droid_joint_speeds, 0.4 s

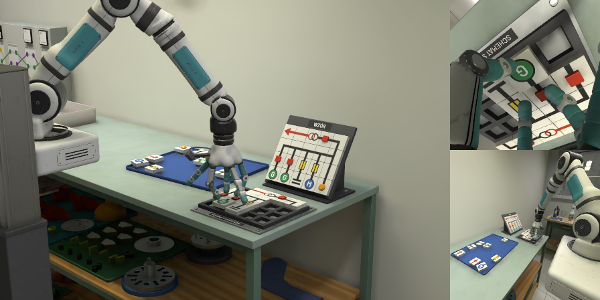R joints 43 34 110 1 35 -44, 426 -342 924, 1 0 -100, 100 1 1, 48, tips 0 -28 147, 113 -37 129, 19 26 147, -20 28 147, -113 -37 129. Torso joints 744. Base. Camera -882 -1652 1574, 68 68 -27, 70 -71 -1

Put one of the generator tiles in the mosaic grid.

[-0.01, 0.02, -0.01, -0.02, 0.00, 0.03, 0.82, 0.000, 0.007, 0.000, 0.000, 0.000, 0.000, -0.009, -0.012, -0.002, 0.013, -0.016, -0.001, 0.000, 0.000, 0.000, 0.000, 0.000, 0.000, 0.000]
